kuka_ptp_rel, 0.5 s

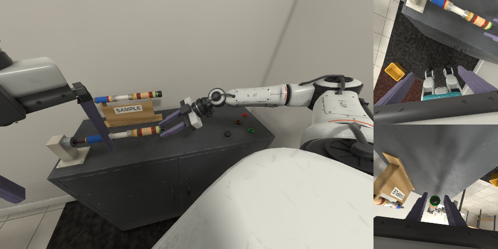R joints 74 87 -88 115 -59 29 116, 492 -270 82, 55 62 -56, -83 50 -26, 48. L joints 120 14 -87 93 -60 98 -98, 373 4 249, 0 0 -100, 0 -100 0, 128. Torso joints 382. Head -44 40. Camera 131 -59 456, 54 -53 -65, -70 -72 0

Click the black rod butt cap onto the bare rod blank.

R: PTP_REL {A1 7.26, A2 4.97, A3 10.17, A4 4.31, A5 -20.96, A6 35.85, A7 14.36}
R: GRIP(50.7)
L: PTP_REL {A1 -0.02, A2 -0.02, A3 -0.01, A4 -0.05, A5 -0.01, A6 0.01, A7 -0.04}
